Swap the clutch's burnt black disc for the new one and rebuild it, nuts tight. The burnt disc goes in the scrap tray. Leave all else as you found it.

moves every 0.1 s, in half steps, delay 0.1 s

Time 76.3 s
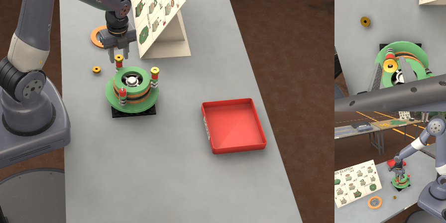C550 R472837583500600500598499522038e433713545

R498500498500606502500
R500498500500608502500
R500498500502606500500
R500500498502608500500
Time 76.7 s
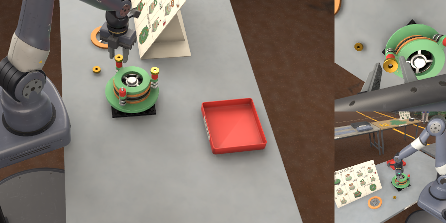C550 R472837583500600500583500445038e433713545

R500500498500610500500
R500500498500610500500
R500498498502608500500
R500498498502608500500
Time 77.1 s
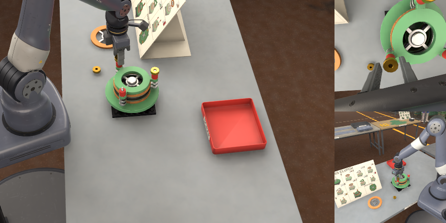C550 R472837583500600500516500401038e433713545

R500500498500608500500
R500500498500608500500
R500498498502608500500
R500498498502608500500
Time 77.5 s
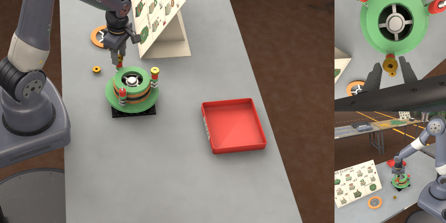C550 R472837582500600500439500421038e433713545

R500500498502610500500
R500500500500608500500
R498500500500610500500
R498498498502606500500
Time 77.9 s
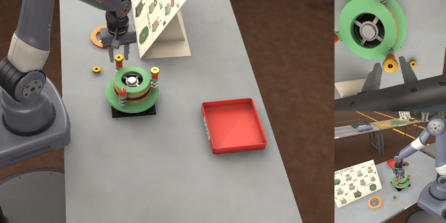C550 R472837583500600500400500492038e433713546

R500498498502608500500
R500500498500590500500
R500500498500548500500
R500498498500514500500
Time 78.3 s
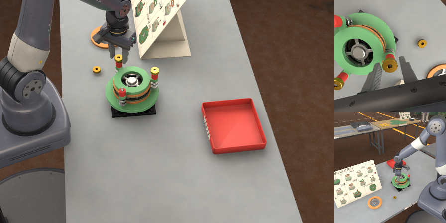C550 R472837583500600500414500551038e433713545

hold
R500500500500500500462
hold
hold
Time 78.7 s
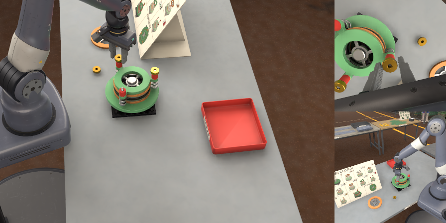C550 R472837583500600500415500552029e433713545

hold
R498498498500482500500
R498498498500440500500
R498498498500406500500
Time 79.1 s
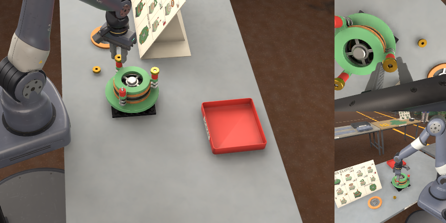C550 R472837583500600500406500534028e433713545

R498498498500394500500
R498498498500392500500
R500498498500392500500
R500498498498390500500
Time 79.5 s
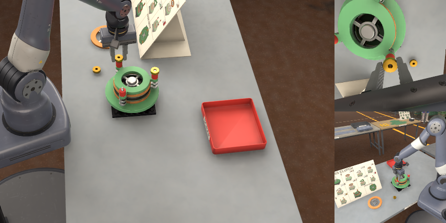C550 R472837583500600500411500455028e433713545

R500498498498392498500
R500498498500394500500
R500498498500394500500
R500498500500392500500
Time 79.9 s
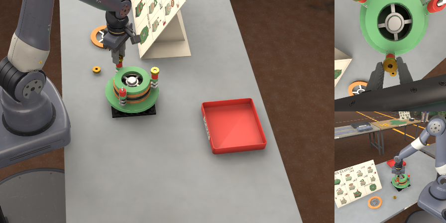C550 R472837582500600500472500404028e433713545

R500498500498390500500
R500498500498392500500
R500498500498392500500
R500498500500394498500
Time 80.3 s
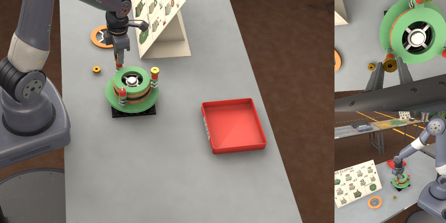C550 R472837582500600500560500420028e433713545

R500498500500394498500
R500498500498392500500
R500498500498392500500
R500498500500390498500
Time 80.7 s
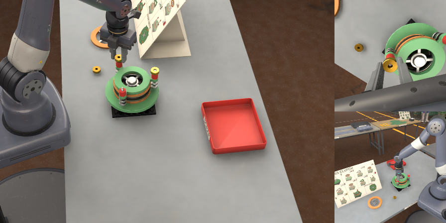C550 R472837582500600500599500490028e433713545

R500498500500390498500
R498498500500392498500
R498498500500394500500
R498498500500394500500
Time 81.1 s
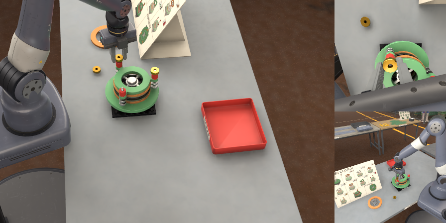C550 R472837582500600500575500566028e433713545

R500498500500392500500
R500498500500392500500
R498498498500392500500
R498498498500394500500
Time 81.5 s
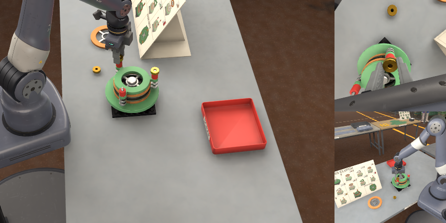C550 R472837582500600500512500599028e433713545

R498498498500394500500
R500498500500408500500
R500496498500450500500
R498496498500486500500
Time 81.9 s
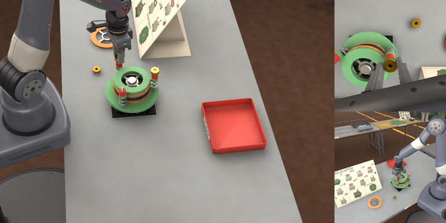C550 R472836583500600500453500588028e433713545

R498496498
hold
hold
R500486498
R500474500500504500500
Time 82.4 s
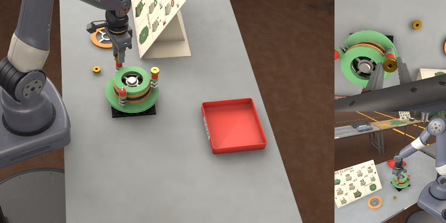C550 R472834583500600500452500588028e432712544

R496468508500522500500
R493468516500542500500
R490480529502556500500
R486496541502568500500
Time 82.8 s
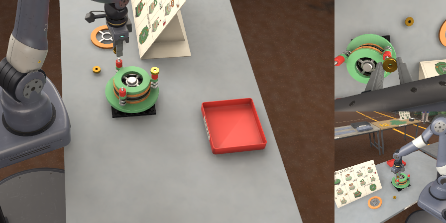C550 R470829586500600500479500598028e429711543

R486510543500574500500
R486516543500578500500
R486520539502582500500
R486522539502588500500
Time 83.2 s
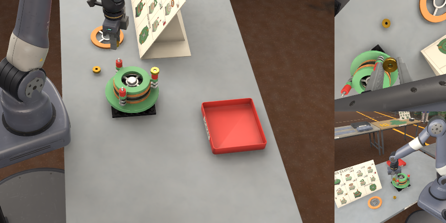C550 R467832596500600500537500593028e431713550

R488524539502592500500
R488526537502594500500
R488528535502596500500
R488530533502598500500
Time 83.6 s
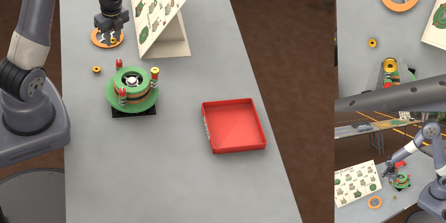C550 R465838604500600500588500547028e433717558

R490532531502596500500
R490534529502594502500
R491538524502594502500
R493540520502592500500
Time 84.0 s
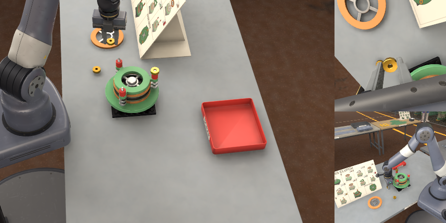C550 R463846611500600500597500477028e435722566

R493542518502590500500
R493542514502584500500
R495542510502580500500
R496544508500578500500
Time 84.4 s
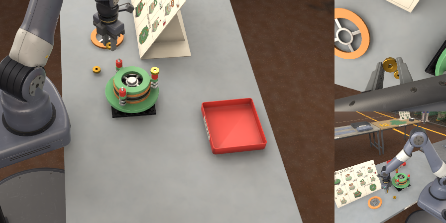C550 R461856615500600500563500422028e437728573

R498544506500570500500
R498546504502562500500
R498540502502546500500
R500536498502530500500
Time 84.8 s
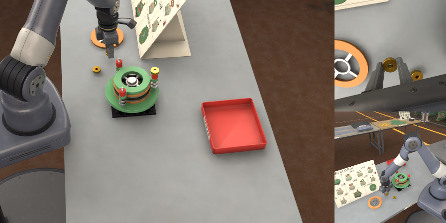C550 R461866616500600500522500402028e440735579

R500524498500514500500
R500512498500504500500
R500506498
hold
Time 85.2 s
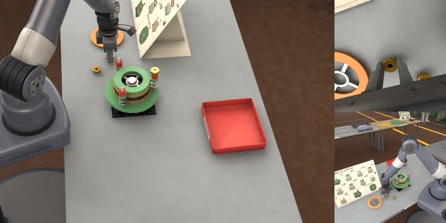C550 R461870616500600500515500401028e441737581

hold
R500498498
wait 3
R500498498500500500514
hold
hold
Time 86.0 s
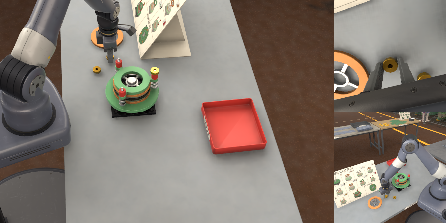C550 R461870616500600500515500401041e441737581

hold
R500496498
R500486496
R500468496
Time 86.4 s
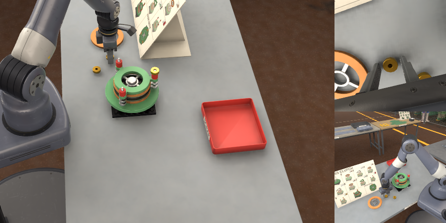C550 R461869616500600500515500401042e441736580

R500444494500502500500
R504422492500504500500
R511406485500506500500
R519404477500508500500
